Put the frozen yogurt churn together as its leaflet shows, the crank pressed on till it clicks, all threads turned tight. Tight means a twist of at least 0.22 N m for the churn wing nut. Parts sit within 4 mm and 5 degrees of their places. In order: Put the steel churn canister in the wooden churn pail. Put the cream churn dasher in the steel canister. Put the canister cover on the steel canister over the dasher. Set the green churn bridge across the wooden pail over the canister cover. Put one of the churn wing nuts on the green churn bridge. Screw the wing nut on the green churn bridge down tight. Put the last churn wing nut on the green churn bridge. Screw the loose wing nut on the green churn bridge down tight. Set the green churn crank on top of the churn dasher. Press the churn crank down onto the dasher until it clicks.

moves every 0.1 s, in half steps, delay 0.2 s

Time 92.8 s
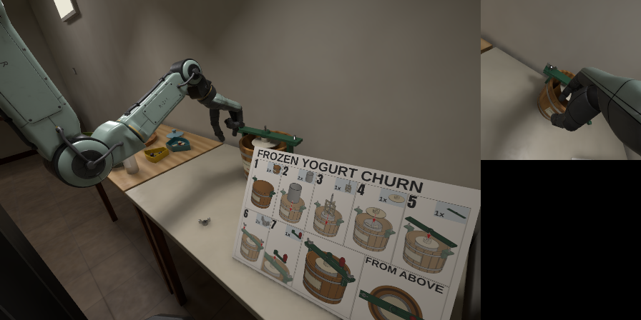C528 R481573437502600501574498567021t519528648i520584650m508552589r487548580e412544348

R482538440500462500500
R482538440503462499500
R480540439503464499500
R478540437500464500500
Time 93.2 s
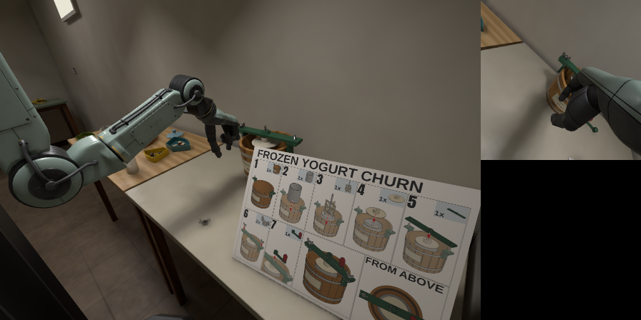C528 R477581424502600502552497586021t519528648i520584650m508552589r487548580e403545337

R478542437500462500500
R478544437500462500500
R477544436500464500500
R476544438502464501500
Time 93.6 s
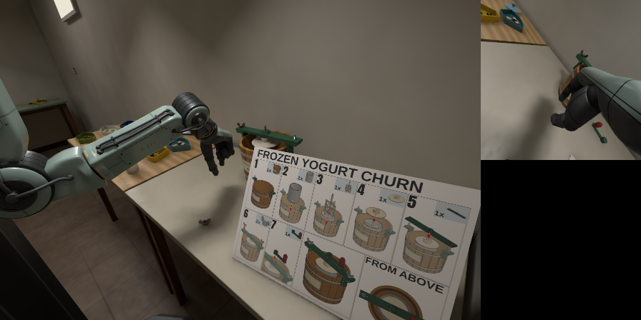C528 R472590410502600504525495597021t519528648i520584650m508552589r487548580e395545332

R476546438502462501500
R477546440500462500500
R479546446500464500500
R484544456499466502500
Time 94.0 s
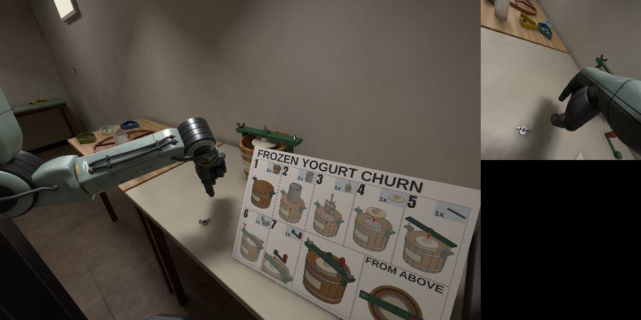C528 R466600396501600507497493600021t519528648i520584650m508552589r487548580e391545333

R489536471499472502500
R495524483497480501500
R498512493497490501500
hold
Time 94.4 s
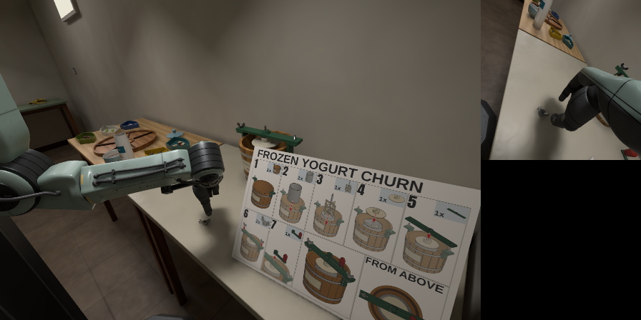C528 R462609386498600509472491596021t519528648i520584650m508552589r487548580e393545335

hold
R502524501i500501500
R502548501t500503500i500497500
R500546500t500504500
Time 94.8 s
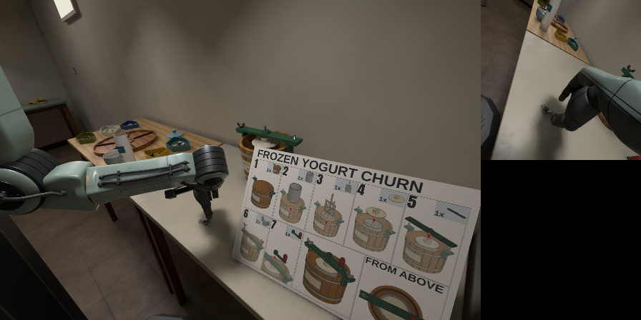C528 R462610385498600508468492594021t519528648i520584650m508552589r487548580e395545335

R500532500t500504500i500496500
R500516500t500504500i500496500
Rt500503500i501496500
Rt500503500i501496500
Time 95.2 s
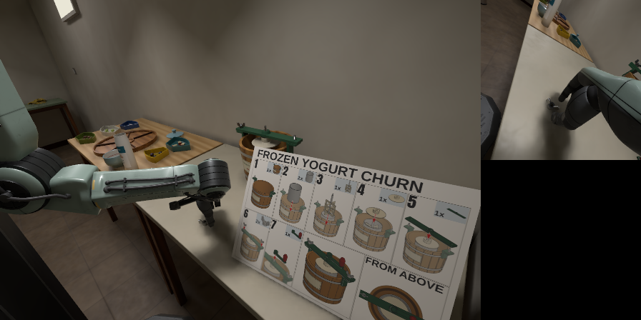C528 R462620386497600507468492594016t520532648i520582650m508552589r487548580e397545335

Rt500503500i501496500
Rt500503500i500496500
Rt500503500i500496500
Rt500504500i500496500
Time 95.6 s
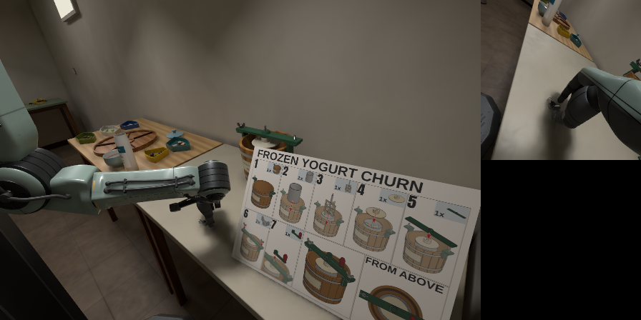C528 R462620386498600507468492595010t520535648i521577650m508552589r487548580e397545335

Ri500496500
Rt499504500i500496500
Rt499504500i500496500
Rt500504500i501496500
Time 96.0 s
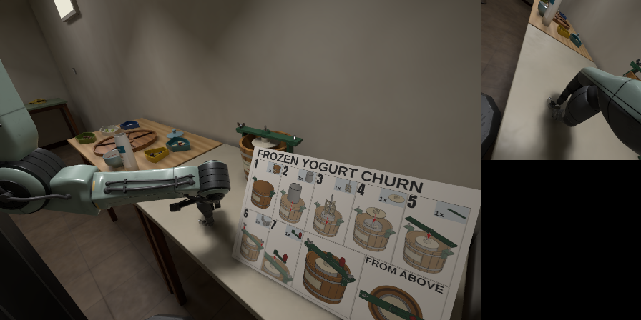C528 R462620386498600507468492595004t520539648i521572650m508553589r487548580e397545335

Rt500504500i500496500
Rt500504500i500496500
Rt500504500i500496500
Rt501500500i500499500
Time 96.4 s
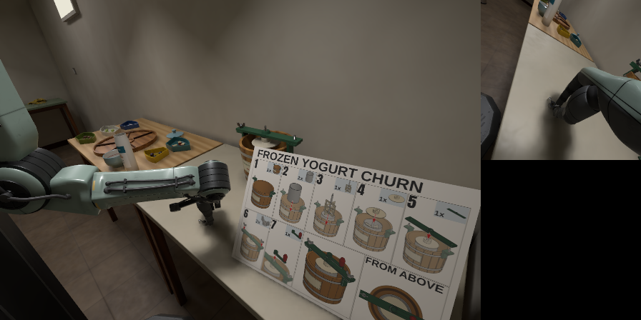C528 R462620386498600507468492595000t519544649i522567650m508553589r487548580e397545335

Rt501504498i501495498m500500499r500500499
Rt501509497i502490496m500500496r500500496
Rt501513496i502488496
Rt501512496m500500496r500500496
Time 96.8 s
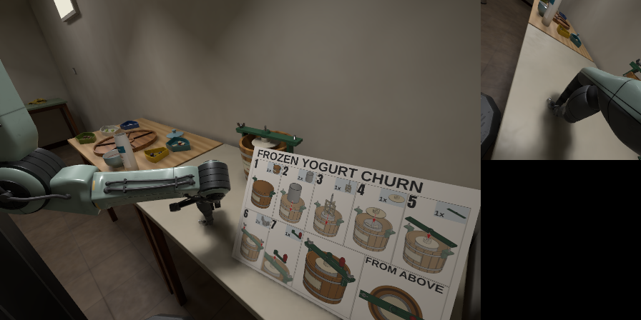C528 R462620386498600507468492595000t520545649i522565650m508553589r487548579e397545335

Ri502489496m500500496r500500497
Rm500500496r500500497
Rm500500496r500501497
Rm500500496r500501497
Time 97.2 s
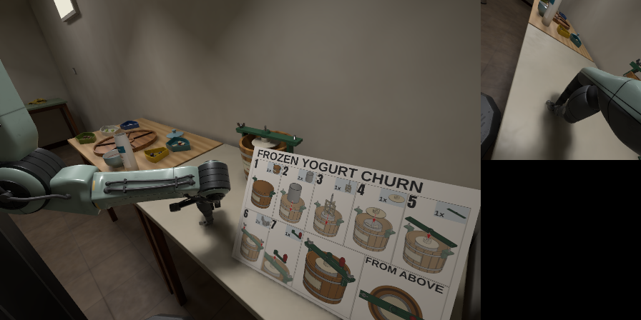C528 R462620386498600507468492595000t519547648i522564650m508553584r487549574e397545335

hold
Rm500500497r500501497
R500498500
R500486500t502511497m500501498r500501498
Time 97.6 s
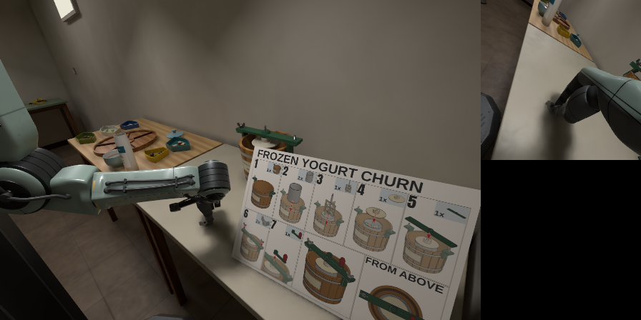C528 R462620386498600507468492595000t519547648i523564650m508553579r487549571e397545335

R501470503m500501498r500501498
R511446510498504499500
R524426522498506499500
R539418533498508499500
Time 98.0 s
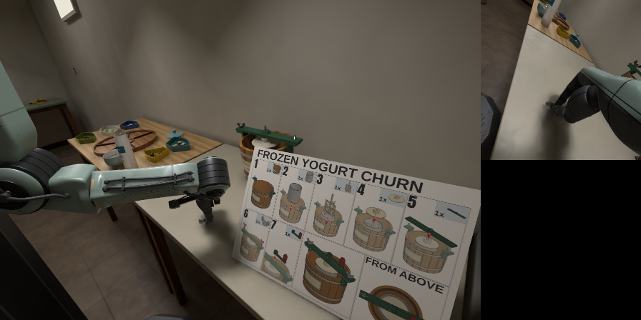C528 R463615386498600507469492595000t519547648i523564650m508554576r487551568e396545335

R553420543496510501500
R561424548496512501500
R567428550498512499500t503512496r500501500
R569432551500510500500
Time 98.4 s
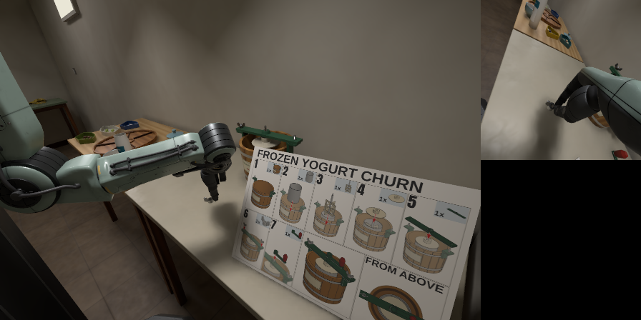C528 R471599392499600505474495597000t519547648i523564650m508554576r487551567e402545336

R571436550500508500500
R575440546502508501500
R579442546502508501500
R583446545504506501500
